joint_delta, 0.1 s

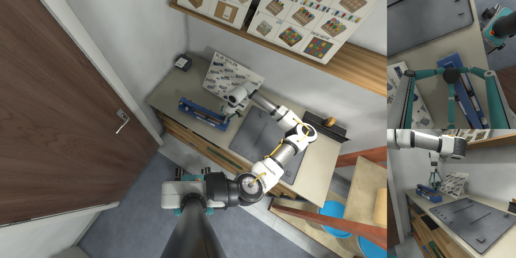R joints 78 58 -81 101 -98 89 127, 490 -249 140, 1 0 -100, -11 99 0, 37, tips 0 -25 198, 21 12 198, -22 12 198. Torso joints 400. Base. Camera 41 -9 1099, 36 -1 -93, -3 -100 0

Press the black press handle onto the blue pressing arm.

R490498495494496491497485t500525492i467482487m532482487 B500500500
